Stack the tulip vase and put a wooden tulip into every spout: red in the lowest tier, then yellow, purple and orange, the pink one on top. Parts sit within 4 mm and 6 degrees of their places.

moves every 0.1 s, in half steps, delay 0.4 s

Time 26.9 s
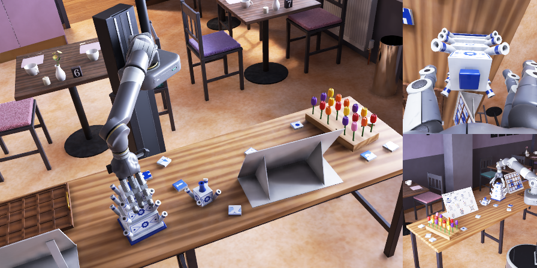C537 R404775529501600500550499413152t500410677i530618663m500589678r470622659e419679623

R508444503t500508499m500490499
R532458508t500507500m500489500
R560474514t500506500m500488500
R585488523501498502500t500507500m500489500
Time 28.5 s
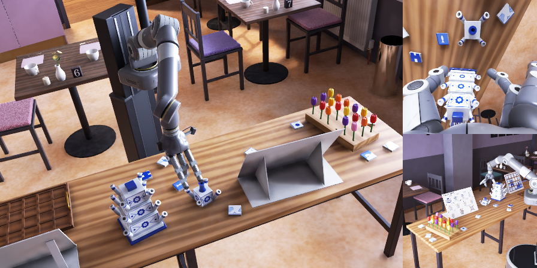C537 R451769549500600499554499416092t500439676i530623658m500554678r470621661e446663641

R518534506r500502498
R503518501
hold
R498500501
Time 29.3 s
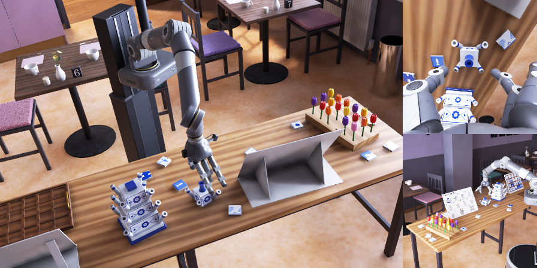C537 R469786558500600500555500417098t500439676i530625657m500559678r470625657e456670643

R500558500m500495500
R501570502m500495500
R499574503500500500500t500502500
R498572501t500502500
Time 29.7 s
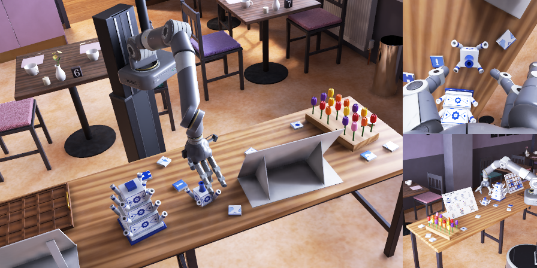C537 R469788558500600500555500417093t500441676i530625657m500557678r470625657e456671643

R500562500t500501500
R500548500t500506500i500497503m500490499r500497503
R500524500t500503500i500501500m500499500r500499500
Rt500507500i500498502m500492500r500498502
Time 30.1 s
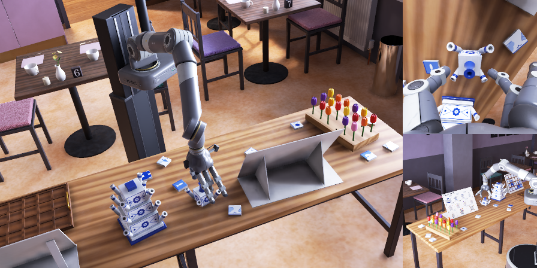C537 R469800558500600501555501417086t500443676i530625657m500552678r470625657e457679639

Rt500501500i500501499m500505501r500501499
Rm500504500r500504496
Rt500498500r500503497
Rr500503497
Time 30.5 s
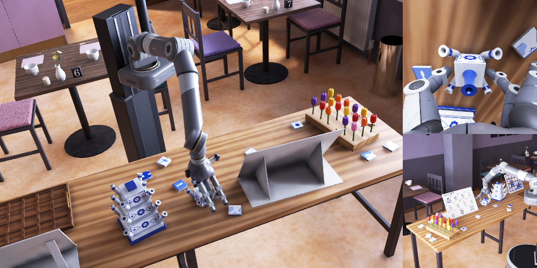C537 R469813558500600501555501417076t500447676i530624658m500546678r470624658e457686637

Rt500508500m500491500r500502498
Rt500512500m500488500
Rt500512500m500488500
Rt500512500m500488500r500503497
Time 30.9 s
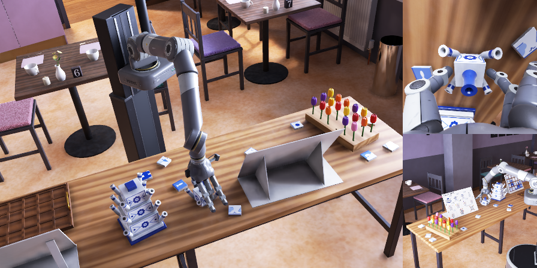C537 R468813558500600500555500417077t500449676i530623658m500549678r470623659e457686637

Rt500503499m500495499
Rt500514497i500498501m500477494r500500499
Rt500526493i500495504m500461486r500497502
Rt500531490i500492507m500455482r500494505
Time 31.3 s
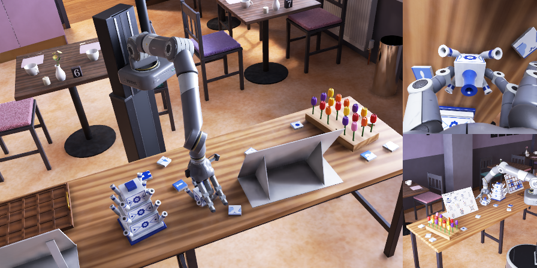C537 R469813558500600500555500417060t500456676i530623658m500540678r470621660e457686637

R500490500t500533489i500493505m500454481r500494504
R500468500i500495504r500496503
R499442503500496500500t500532490i500495503m500453481r500496503e503462516
R494418507500490500500i500494504r500494504e499442524
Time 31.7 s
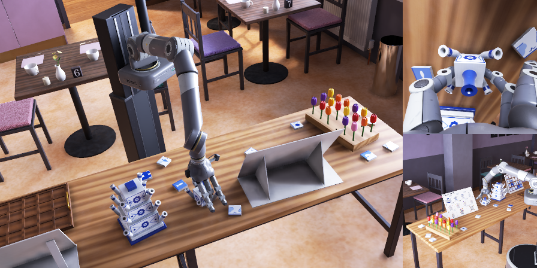C537 R469813558500600500555500417055t500459676i530617664m500537678r470616665e457686637

R489406515500486500500r500497502
R483402520500480500500i500494503
R480404524501478502500i500496502r500499500
R480404526501476502500
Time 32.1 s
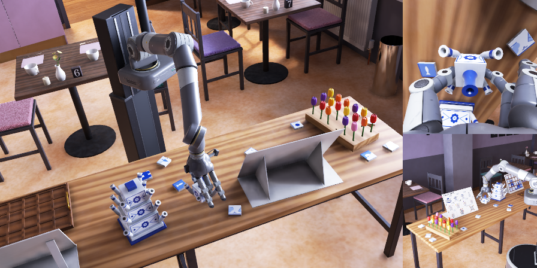C537 R468804559500600500557500418055t500460675i530610669m500538678r470610669e457681639

R480404526503474501500i500495502r500498501
R480402526503474501500r500495503
R480402524501474502500i500495502r500494503
R481402523501474502500i500495502r500496502e476446541
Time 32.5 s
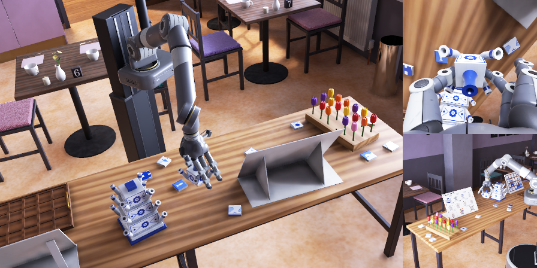C537 R465783563500600499569499428055t500460675i530603673m500538678r470606671e454664646

R483402522503474501500r500497501
R483400522503474501500r500497501
R479402522503476501500
R480402524503478501500r500496502
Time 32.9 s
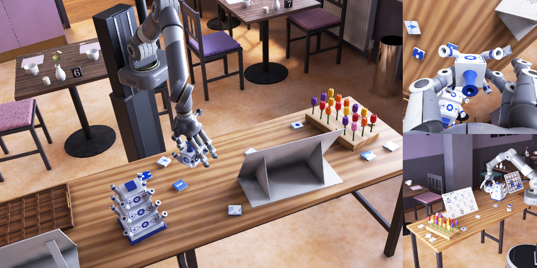C537 R460762569500600499582499443055t500460675i530598675m500538678r470601674e447648654

R481412523503482501500
R484434518501488502500
R489458511501494502500
R495480504
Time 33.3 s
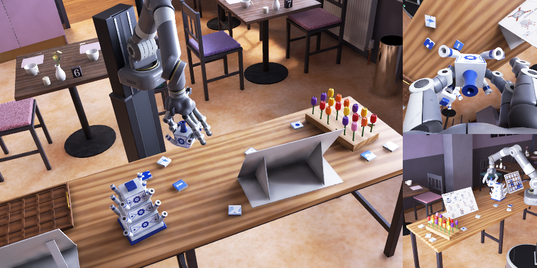C537 R456741574500600500591499460055t500460675i530595676m500538678r470598675e440637663

R500494500
hold
hold
R498498501 B503500503
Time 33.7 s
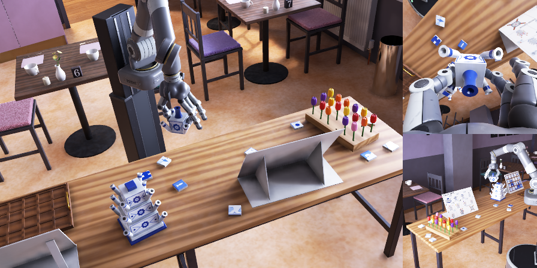C537 R453728577500600500594500467055t500460675i530595676m500538678r470595676e435631670

B512500510
R502500499 B525500520
B538501530
R508502499501498502500 B549502539
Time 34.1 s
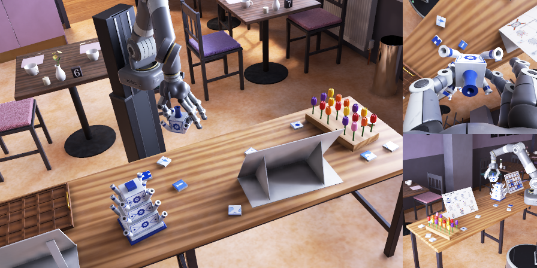C537 R453728577500600500594500467055t500460675i530595676m500538678r470595676e435631670

B556502545
B559503546
B559503547
B556502543
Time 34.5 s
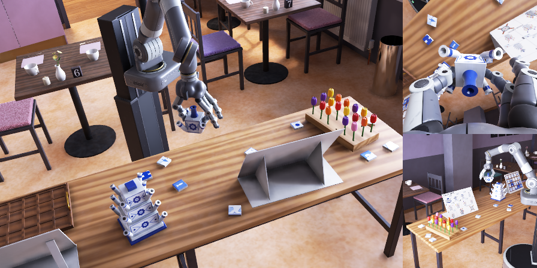C537 R474728575500600500597500474055t500460675i530595676m500538678r470595676e446631666

B548502536
B538501530
B525501519
R494496500 B511500508
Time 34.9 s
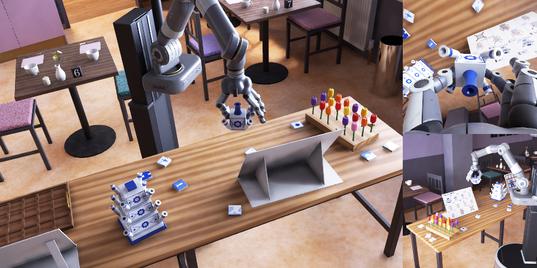C537 R516728574499600500599501489055t500460675i530595676m500538678r470595676e475631661

R493496499 B502500497
B501500487
B503500478
R502502499 B505500469
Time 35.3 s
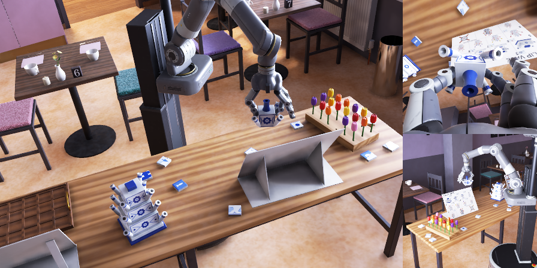C537 R540728576499600500600501496055t500460675i530595676m500538678r470595676e494631659

B507500460
R496498500501502497500 B508500452
R499498498 B509500444
R499500498500500500500 B510500437
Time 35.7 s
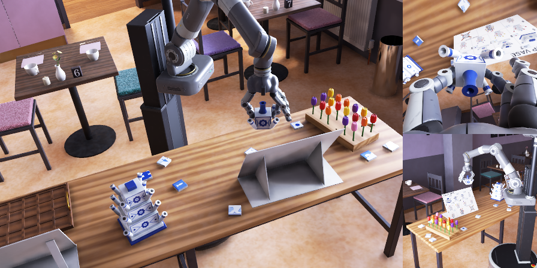C537 R534728570499600500600501492055t500460675i530595676m500538678r470595676e494631657

B511500432
B512499427
B513499423
R497498499 B514499421
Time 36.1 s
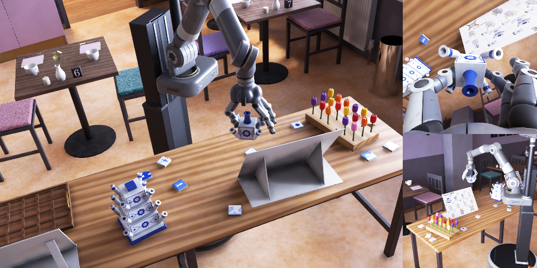C537 R516728556500600500597500475055t500460675i530595676m500538678r470595676e490631647

B514499420
B513499419
B513499420
B513499423
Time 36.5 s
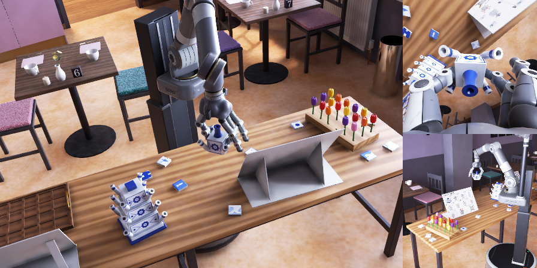C537 R487728539500600500589500455055t500460675i530595676m500538678r470595676e483631635

B513499425
B512499430
B510499436
R503498501 B509499442
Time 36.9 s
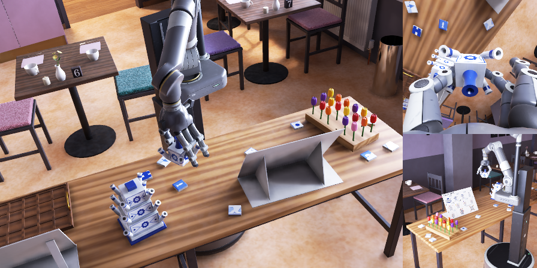C537 R452728529500600500575500434055t500460675i530595676m500538678r470595676e471631623

B509500449
B508500458
B506500467
B504500475
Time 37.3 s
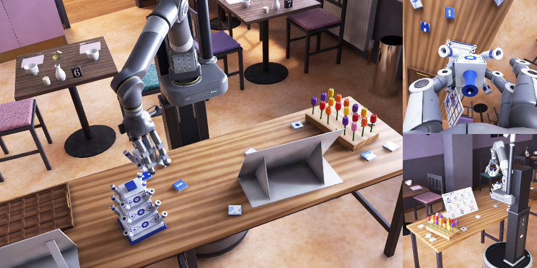C537 R422728527500600500560500420055t500460675i530595676m500538678r470595676e459631615

R503498501 B502500484
hold
hold
hold
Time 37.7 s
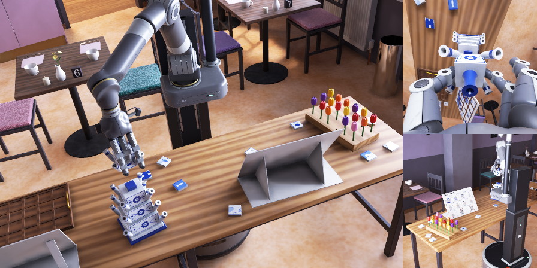C537 R406728529500600500551500414055t500460675i530595676m500538678r470595676e451631611

R500498500
hold
hold
hold
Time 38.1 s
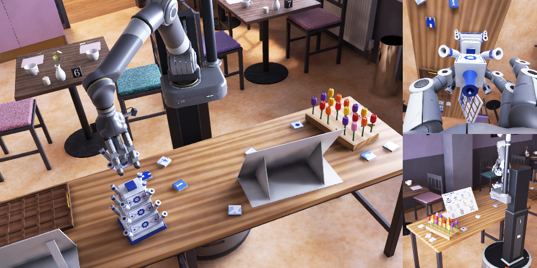C537 R402728530500600500549500413055t500460675i530595676m500538678r470595676e449631611

R501522502
R503548501
R504574500500498500500
R507588501
R505580502
R503558501497498499500
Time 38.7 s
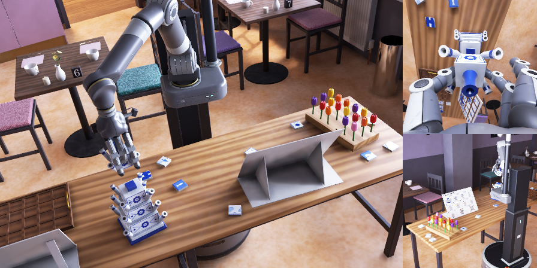C537 R402730530500600500549500413055t500460675i530595676m500538678r470595676e449631610

R501528502
R499508503498500501500
hold
hold
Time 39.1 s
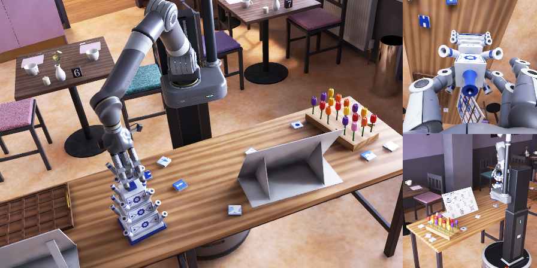C537 R403747530500600501549501413055t500460675i530595676m500538678r470595676e449635605

R500502500
R500508500
R501514502
R501518502
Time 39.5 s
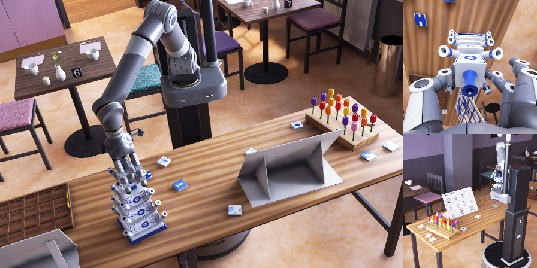C537 R403751530500600500550499413055t500460675i530595676m500538678r470595676e448636604

R500520500
R500520500
R500518500
R500514500
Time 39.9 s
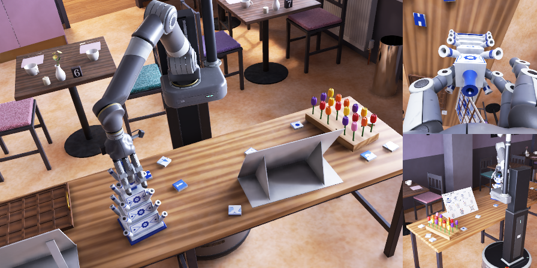C537 R403753530500600500550499413055t500460675i530595676m500538678r470595676e448636604

R500508500
hold
hold
Rt500516496m500474493
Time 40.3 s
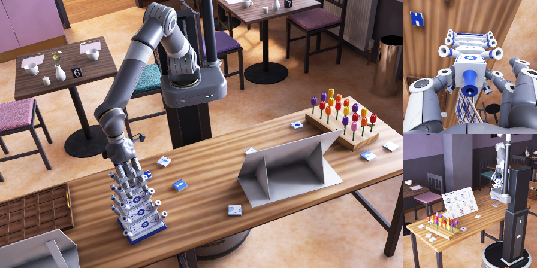C537 R403758530500600500550499413055t500460675i530595676m500538678r470595676e448638602

Rt500499500m500499500
Rt500498500m500501500
Rt500498500m500502500
Rt500497500m500503500
R500498500t500493500i500509496m500507500r500508496
Rt500492500i500519490m500508500r500517491
R500492500t500495500i500520489m500505500r500517490
R501468502i500516489r500516490
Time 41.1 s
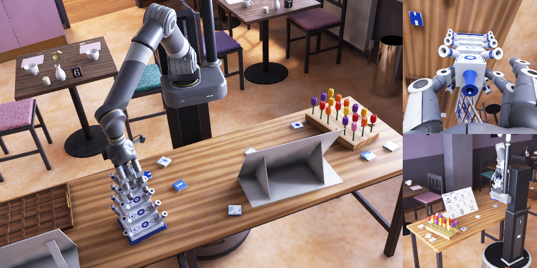C537 R403759530500600499550499413060t500457675i530595676m500540678r470595676e448638601

R501442502i500511491r500511491
R502420499i500505496r500511491
R503410501i500505496r500508493
R515428509
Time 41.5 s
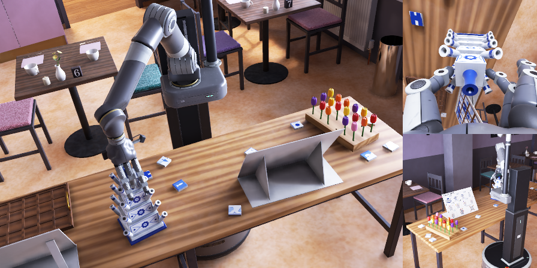C537 R403759530500600499550499413072t500451675i530607670m500547678r470606671e448638602

R525456518i500505496
R521482515i500505496
hold
hold
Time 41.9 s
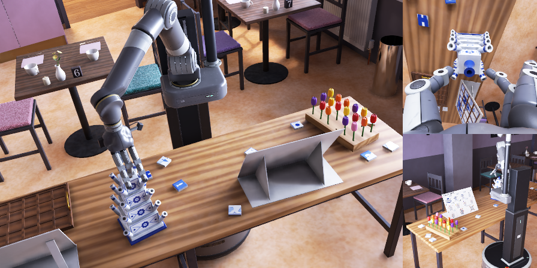C537 R404742530500600499550499413074t500451675i530618663m500547678r470622659e449633608

hold
R539498525501498502500t500504500m500496500e523484525
R577500550500494504500t500512500m500488500
R595504562499492507500m500488500
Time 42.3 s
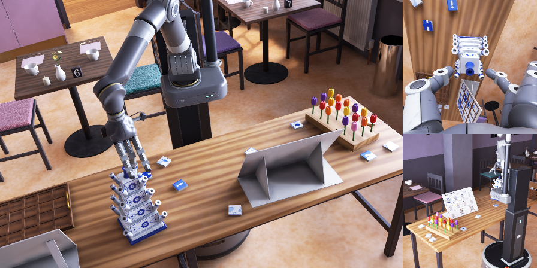C537 R407736533500600499550499413074t500451675i530623658m500547678r470624657e451629613

R595508560500492506500t500503500m500496500
R591512557500492506500t500512498i500496503m500482496r500496504
R594512558500490506500t500501500i500500499m500498500r500501500
R596510559500490506500t500512498i500497502m500482496r500497503
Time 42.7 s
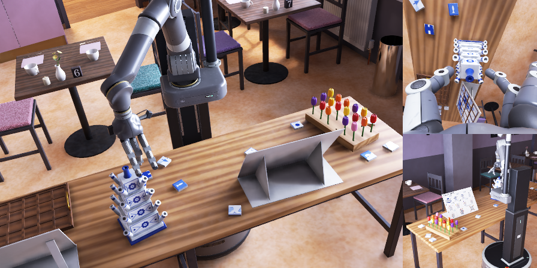C537 R415736538499600499552500414067t500454676i530625657m500544678r470624657e455626619

R595512556500490506500t500500501i500503498m500505502r500502498
R594514554500490506500
R594512554500490506500
R597512555500490506500
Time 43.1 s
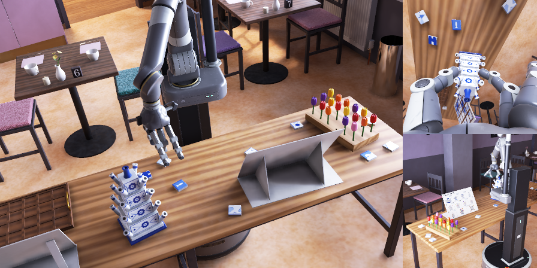C537 R436739551494600498557502418042t500464675i530622659m500529676r470623658e460619635

R595512556500490506500r500503497
R596514553500490506500
R596514553500490506500
R598512552499488507500
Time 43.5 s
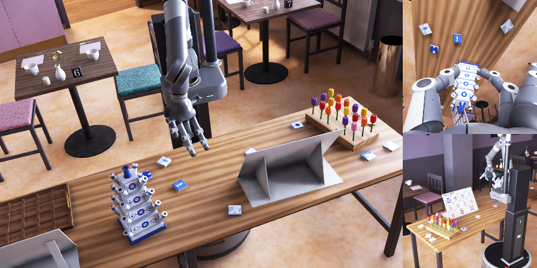C537 R457742563488599496563505422044t500465676i530625657m500533678r470623659e461616646

R598512552499488507500
R597512550500490506500
R596514548500490506500
R598514548500490506500
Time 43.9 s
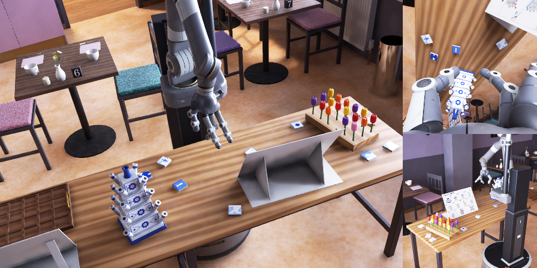C537 R478744574483598495568508427046t500464676i530625657m500534678r470622659e462616651

R598514548500488506500
R598516548500488506500
R599516545499490507500
R599516545499490507500
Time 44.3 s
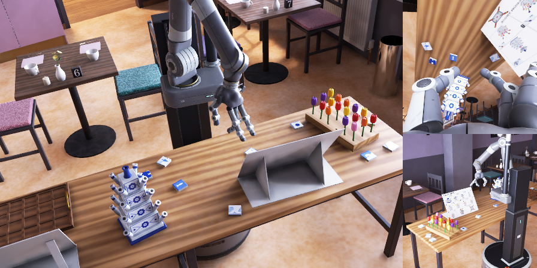C537 R496747584478597492573511432046t500464676i530625657m500534678r470622659e468616650

R599516545500490506500e570524492
R600516542500490506500
R601516540500490506500
R601520538500492506500
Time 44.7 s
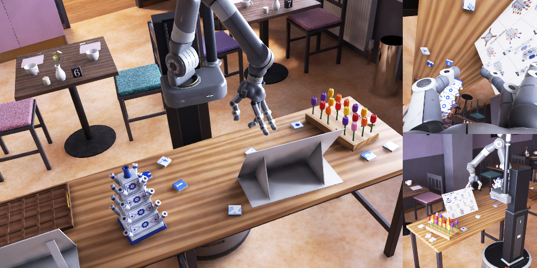C537 R521750596472595489578516439046t500464676i530625657m500534678r470622659e480619647

R600520536500492506500
R602522535500490504500
R603524533500492504500
R602526531500494504500
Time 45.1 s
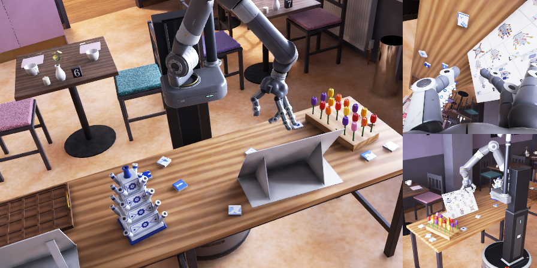C537 R543754605467594487581521445046t500464676i530625657m500534678r470622659e496626645

R602528526
R602530520
R601534514
R601542508
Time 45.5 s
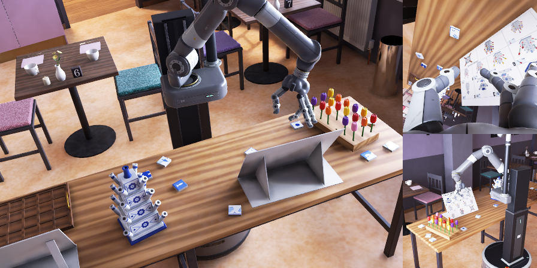C537 R565758613463592485583525450046t500464676i530625657m500534678r470622659e514637644

R595546499500498500500
R583550487
R574552475
R558558463
